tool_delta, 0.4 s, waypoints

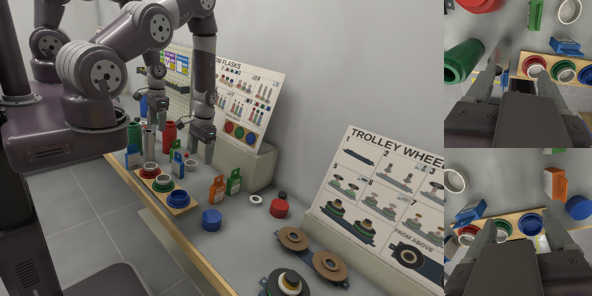R -33 439 772, -1 100 -1, 66 0 -75, 76. L -227 405 938, 0 100 -1, 64 -1 -77, 69. Base. Camera 598, 5 46 89, 99 -10 0

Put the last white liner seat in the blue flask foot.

R555383557501500500500 L557355485500500500500 B500500500
